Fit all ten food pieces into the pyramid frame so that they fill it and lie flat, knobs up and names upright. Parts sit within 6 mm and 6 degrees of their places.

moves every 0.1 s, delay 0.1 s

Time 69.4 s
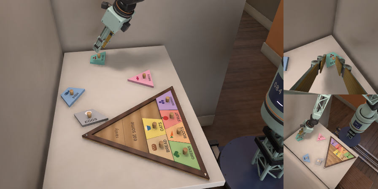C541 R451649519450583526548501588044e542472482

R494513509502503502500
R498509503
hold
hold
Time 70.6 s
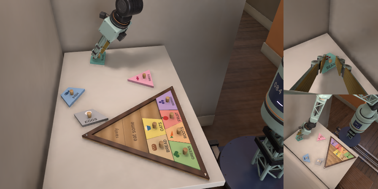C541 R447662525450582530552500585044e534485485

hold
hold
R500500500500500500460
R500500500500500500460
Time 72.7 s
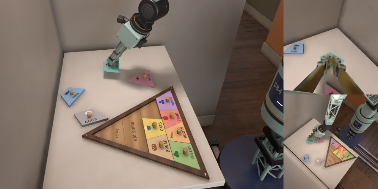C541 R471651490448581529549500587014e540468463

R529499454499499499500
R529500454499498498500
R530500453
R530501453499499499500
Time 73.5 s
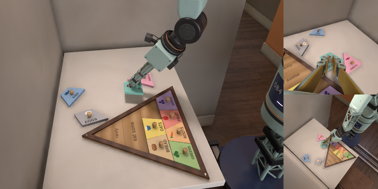C541 R498650449448581526545500589014e543464430

R530504455
R526505460
R520507467500499499500
R514509478
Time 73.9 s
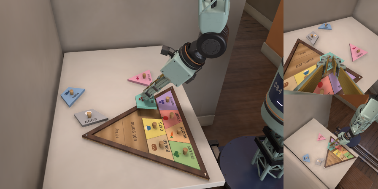C541 R510652431447581525544501590014e546465409

R507510488
R502507495
R500502499499499500500
R500500500
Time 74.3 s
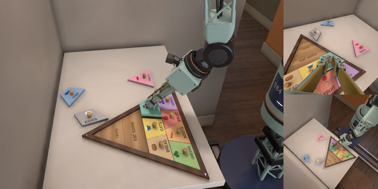C541 R513655426448581525543500590014e545469401

R500500500
hold
R501503501
R500507501
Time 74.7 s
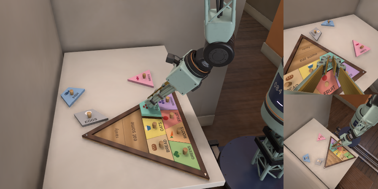C541 R513656426447582524543501590014e544470402

R500510500
R501510500
R501508500
R500506500
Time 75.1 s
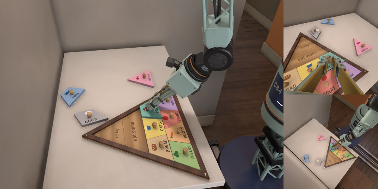C541 R513660427447581524543501590014e542473401

R500503500
R500502500500501500530
R501501500
hold
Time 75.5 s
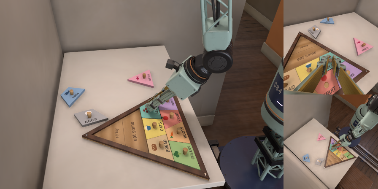C541 R513661427447581525544501590017e540475400

hold
hold
hold
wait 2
R497491501
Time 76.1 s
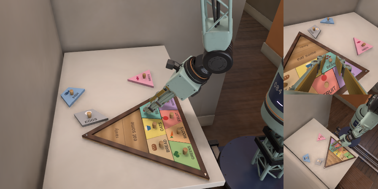C541 R513661427447581525544501590044e540476400

R492483502500499500500
R480481507500498500500
R466485511500498500500
R457489514500498500500
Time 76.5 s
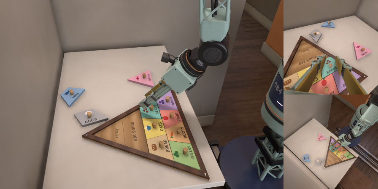C541 R507655428447581524542500591044e544469404

R453491514500497500500
R451495515500496501500
R452496515500496501500
R452496515500497501500
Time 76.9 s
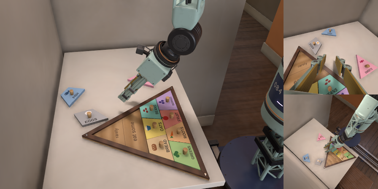C541 R486652435446581522538500593044e544465417

R451497515499497501500
R452498515499496502500
R451498516500496502500
R451499515500497502500
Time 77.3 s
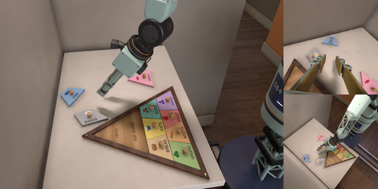C541 R465651441446582520533500594044e541467427

R452500515500497502500
R452501515500496502500
R453501515500496502500
R458503513500497502500
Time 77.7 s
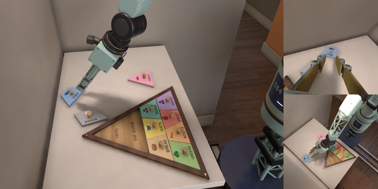C541 R443651447445581517529500596044e536472434

R465503511500498502500
R476505507500498502500
R485507505
R494504502
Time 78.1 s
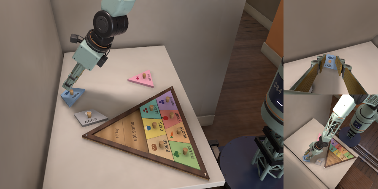C541 R430653451444581515526500597044e531478439

hold
hold
hold
R500508500
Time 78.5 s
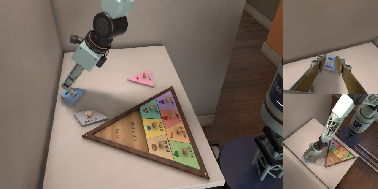C541 R429653451443581515526500597044e530480440

R499515500
R499519500
R500516500
R500512500
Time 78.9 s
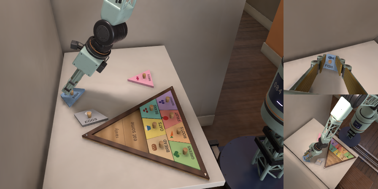C541 R429659451443581515526500597044e528484440

R500509500
hold
hold
hold
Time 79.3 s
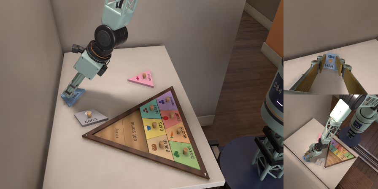C541 R429662451443580515526500597044e526487439

R500500500500500500460
R500500500500500500460
R500500500500500500460
R500500500500500500464
hold
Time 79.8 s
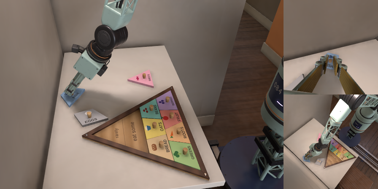C541 R429662451443580515526500597016e526487439

hold
hold
hold
R502490498500499500500
R506481495
